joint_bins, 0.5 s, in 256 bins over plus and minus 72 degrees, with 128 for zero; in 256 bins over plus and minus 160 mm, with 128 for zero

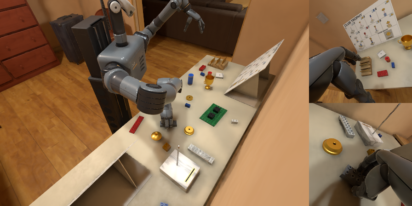R joints 94 58 -104 131 -106 100 -14, 346 -181 780, 2 -3 -100, 28 -96 4, 34, tips 17 21 123, 26 72 124, 6 71 124, -13 40 67. L joints -20 73 62 130 89 -98 21, 382 453 1058, 0 0 -100, -100 0 0, 96, tips 17 13 122, 29 -106 123, 6 -107 125, -18 -107 121. Torso joints 519. Base. Camera 469 -741 1512, -24 67 -70, 96 28 -6

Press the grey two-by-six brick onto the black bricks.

128 128 128 128 128 128 128 75 128 129 128 128 128 128 128 126 128 128 128 128 128 128 128 128 128 128 128 255 128 128 128 128 128 128 128 128 128 128 128 128 128 128 128 128
